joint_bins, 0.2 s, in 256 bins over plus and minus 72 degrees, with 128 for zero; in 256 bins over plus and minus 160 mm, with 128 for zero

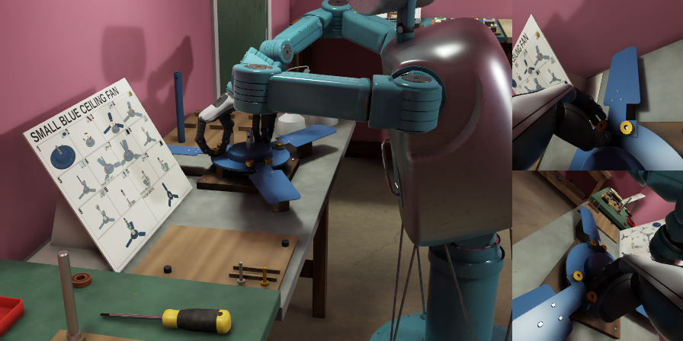R joints 128 45 -111 116 107 -41 -15, 503 -87 78, 0 0 -100, 20 98 0, 20, tips 15 29 124, 24 64 125, 6 63 125. L joints 114 4 -94 86 61 -104 116, 608 13 77, 0 0 -100, -80 -60 0, 20, tips 15 -29 125, 24 -64 125, 6 -64 125. Torso joints 96. Base. Camera 146 1512 616, 22 -91 -36, -97 -23 -2

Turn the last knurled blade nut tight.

112 124 147 114 143 106 89 55 128 128 128 128 128 128 128 128 128 131 118 124 110 141 121 148 53 128 128 128 128 128 128 128 128 128 128 128 128 128
